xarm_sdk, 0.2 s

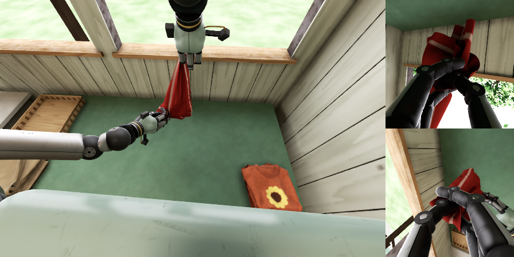R 567 48 519, 43 1 -90, -90 -3 -43, 0, tips 0 8 139, 23 -11 140, 0 18 151, -23 -9 142. L 522 171 275, 80 -41 -44, 45 89 -2, 0, tips 0 -7 140, 23 13 139, 0 -20 152, -23 11 140. Base. Head 5 57. Camera 124 8 802, 54 4 -84, 8 -100 0
right.set_servo_cartesian([567.3, 47.6, 518.9, -154.6, -0.1, -88.1])
right.set_gripper_position(0)
right.move_thumb(0.0, 7.8, 139.1)
right.move_index(23.0, -11.3, 139.7)
right.move_middle(0.0, 17.7, 151.3)
right.move_ring(-23.0, -8.8, 142.3)
left.set_servo_cartesian([521.9, 170.7, 275.1, -176.9, 64.0, 156.3])
left.set_gripper_position(0)
left.move_thumb(0.0, -6.7, 140.2)
left.move_index(23.0, 13.2, 139.1)
left.move_middle(0.0, -20.1, 151.6)
left.move_ring(-23.0, 11.0, 140.2)
base.move(0.0, 0.0, 0.0)
head.move(4.5, 57.3)

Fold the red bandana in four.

right.set_servo_cartesian([566.9, 47.8, 520.0, -154.7, -0.2, -88.1])
right.move_thumb(0.0, 20.3, 129.6)
right.move_index(23.0, -11.2, 139.4)
right.move_middle(0.0, -13.3, 137.9)
right.move_ring(-23.0, -13.6, 139.6)
left.set_servo_cartesian([522.1, 170.0, 273.9, -177.7, 63.8, 155.3])
left.move_thumb(0.0, -18.7, 131.2)
left.move_index(23.0, 10.2, 141.1)
left.move_middle(0.0, 8.9, 139.6)
left.move_ring(-23.0, 8.0, 141.2)
base.move(-0.1, 0.0, 0.0)
head.move(4.5, 57.2)
